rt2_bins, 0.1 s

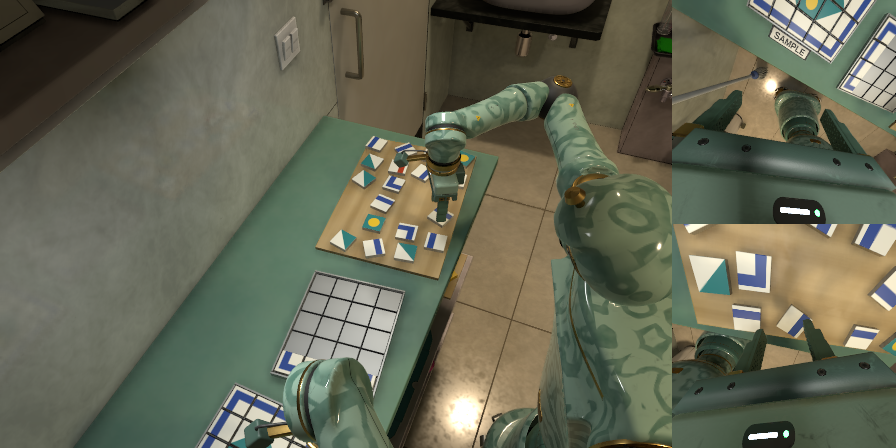R 377 -371 917, 0 0 -100, 22 -98 0, 52. L 476 250 1087, 1 0 -100, 1 -100 0, 110. Base. Camera 391 454 1801, 17 -64 -75, -98 -18 -8

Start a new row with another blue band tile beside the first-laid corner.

0 123 110 127 128 126 115 134 128 128 128 128 128 128 0 128 128 128
